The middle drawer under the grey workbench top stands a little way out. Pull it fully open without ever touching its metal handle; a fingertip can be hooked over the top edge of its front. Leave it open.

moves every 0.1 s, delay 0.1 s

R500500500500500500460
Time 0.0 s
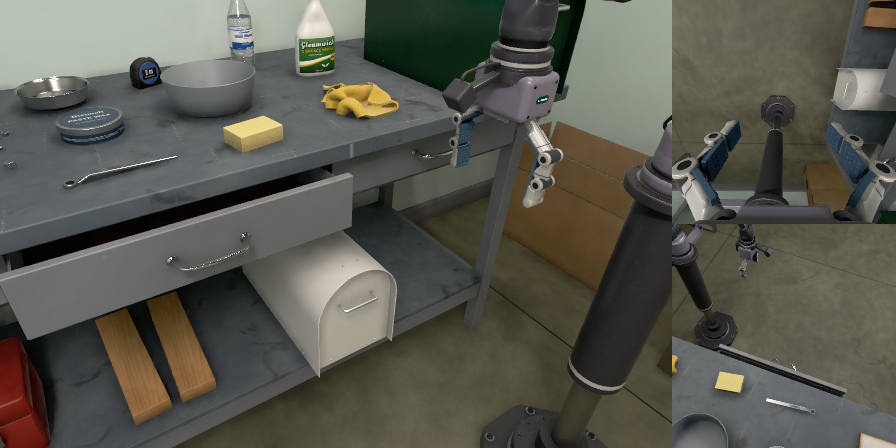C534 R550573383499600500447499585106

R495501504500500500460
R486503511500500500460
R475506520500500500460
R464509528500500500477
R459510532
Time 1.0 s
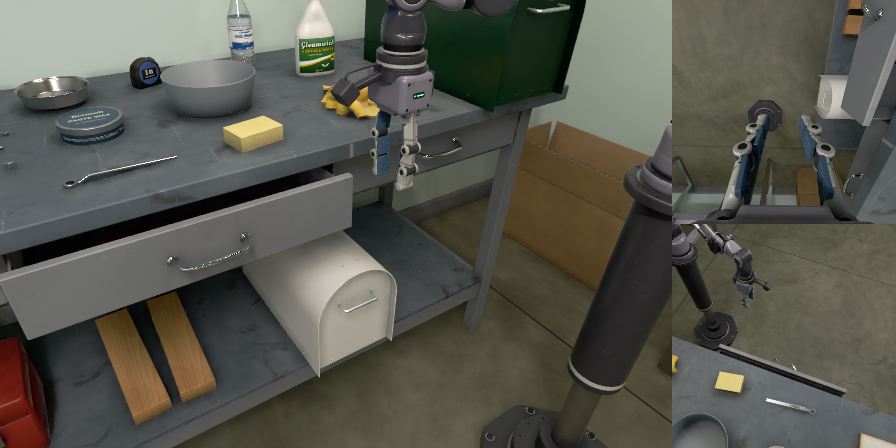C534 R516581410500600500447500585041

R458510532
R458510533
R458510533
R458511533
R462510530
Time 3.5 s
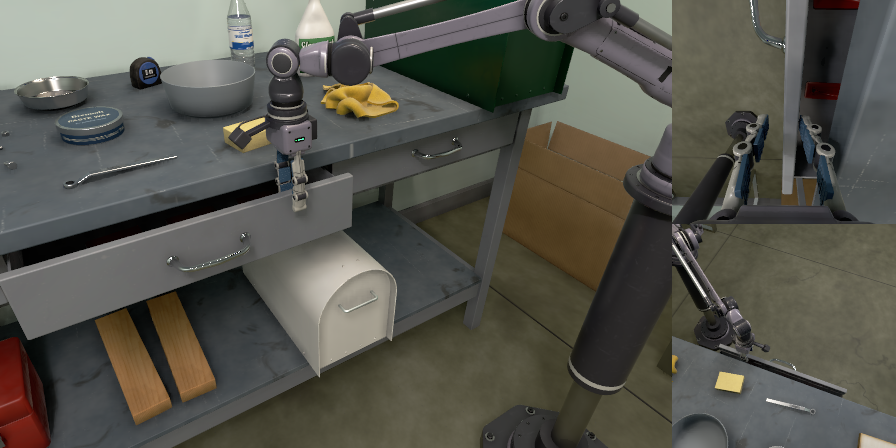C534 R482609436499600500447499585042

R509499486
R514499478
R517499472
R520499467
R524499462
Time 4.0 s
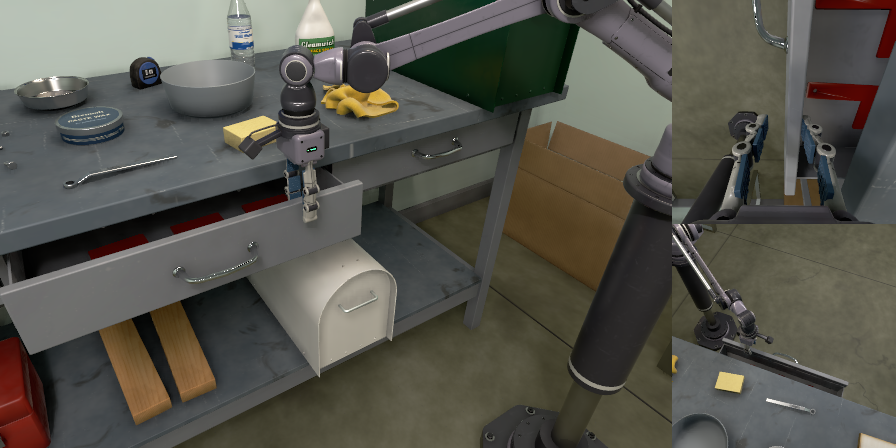C534 R488609426499600501447499585043

R527499456
R530499452
R531499450
R531499450
R531499450
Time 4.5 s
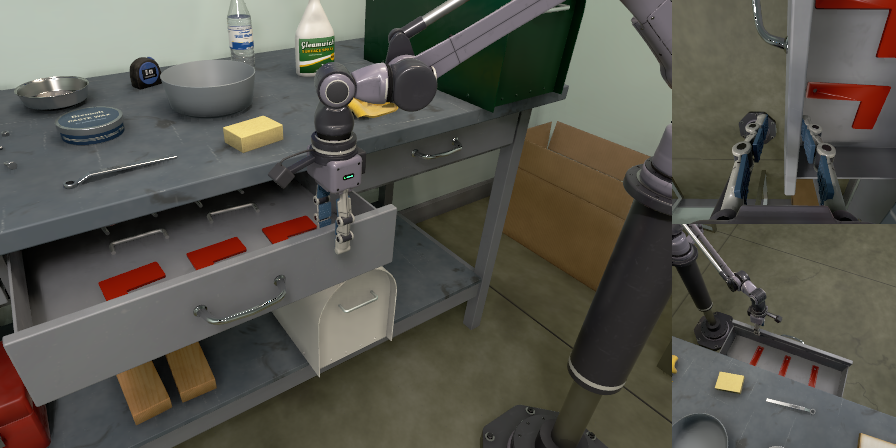C534 R503609402499600501447499585042

R531499450
R531499449
R531499450
R529499452499500499500
R526499457
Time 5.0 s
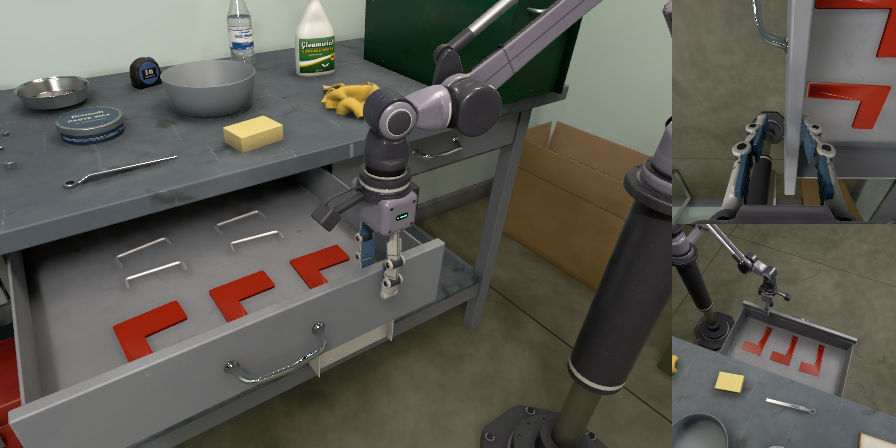C534 R518609378499600501448499585042

R523499463
R518500470
R515500476
R511500481
R509500485
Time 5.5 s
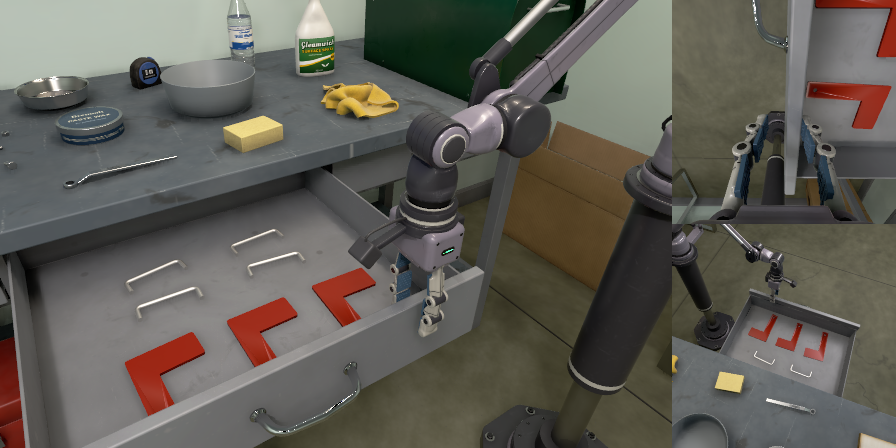C534 R527609363499600501447499585042

R507500488
R505500490
R503500493
hold
hold
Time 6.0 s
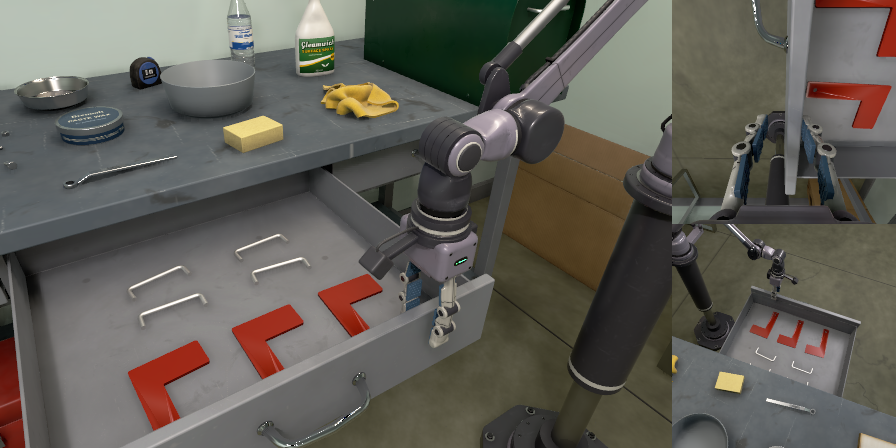C534 R529609361499600501448499585043

R501496498499500499540
R499492500499500499540
R498483502499500500540
R498475503499500500540
R499466501500500500521
R500461500500500500500
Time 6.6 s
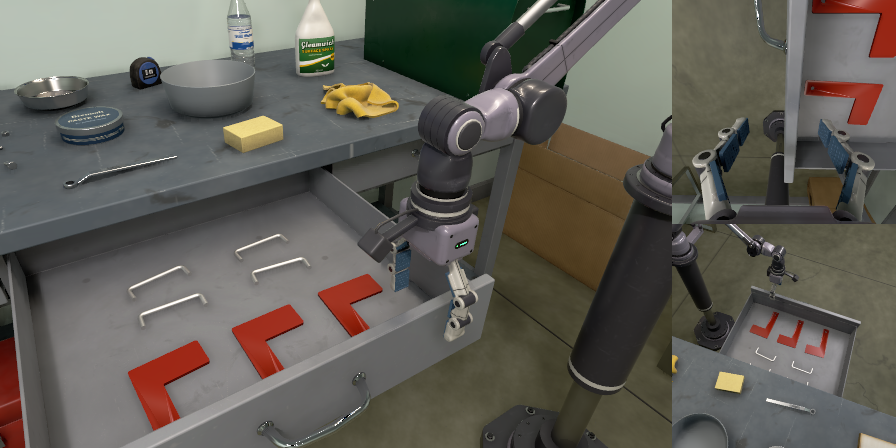C534 R528600361500600500447500585105

R500462500
R500465500
R500474500
R500482500
R500491500
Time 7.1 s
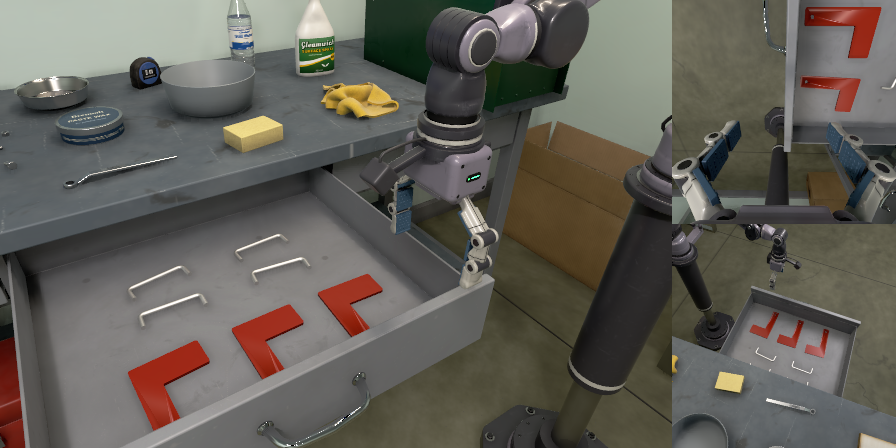C534 R528583361500600500447500585106

R500497500
hold
hold
hold
hold
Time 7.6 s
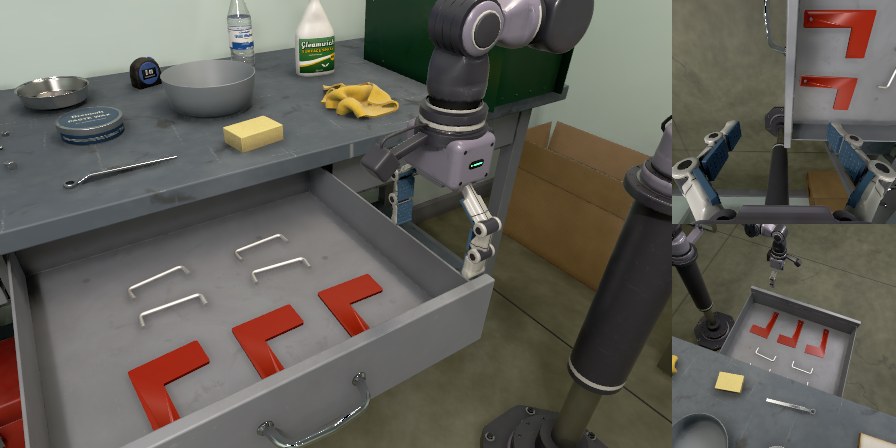C534 R528581361500600500447500585106

hold
hold
hold
hold
hold
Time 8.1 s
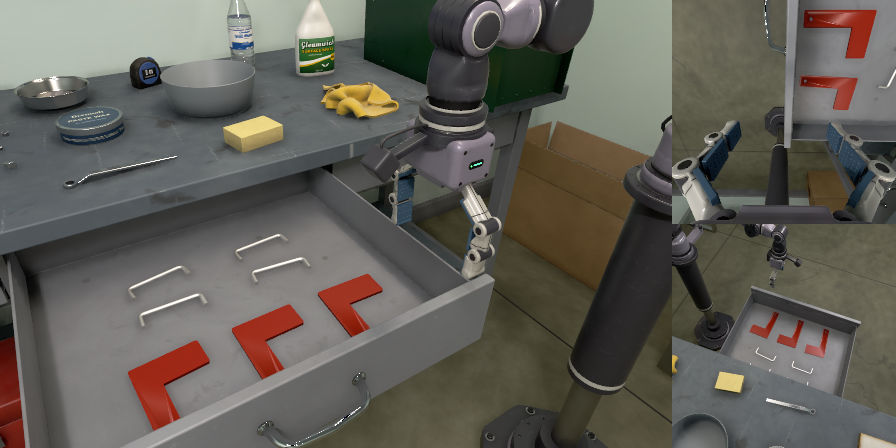C534 R528581361500600500447500585106

done
